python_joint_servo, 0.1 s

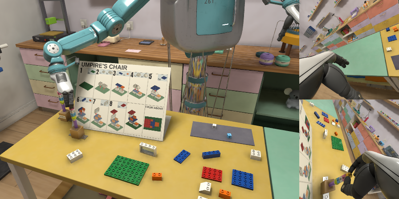R joints -2 48 48 39 70 -71 -82, 238 -703 148, 0 0 -100, 99 12 0, 4, tips 17 33 106, 18 61 108, 6 44 74. L joints 47 44 -54 134 32 -99 66, 400 171 349, 0 0 -100, -100 0 0, 96, tips 15 12 123, 21 -106 124, 4 -106 125. Torso joints 522. Base. Camera 1034 -637 580, -83 27 -49, 32 95 -2
right.servo_j([-0.030, 0.840, 0.846, 0.689, 1.223, -1.236, -1.433])
right.gripper.move(0.004)
right.move_thumb(0.017, 0.033, 0.106)
right.move_index(0.018, 0.061, 0.108)
right.move_middle(0.006, 0.044, 0.074)
left.servo_j([0.816, 0.772, -0.948, 2.338, 0.560, -1.722, 1.153])
left.gripper.move(0.096)
left.move_thumb(0.015, 0.012, 0.123)
left.move_index(0.021, -0.106, 0.124)
left.move_middle(0.004, -0.106, 0.125)
torso.move(0.522)
base.move(0.000, 0.000, 0.000)

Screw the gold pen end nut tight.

right.gripper.move(0.003)
right.move_thumb(0.017, 0.031, 0.106)
right.move_index(0.018, 0.059, 0.108)
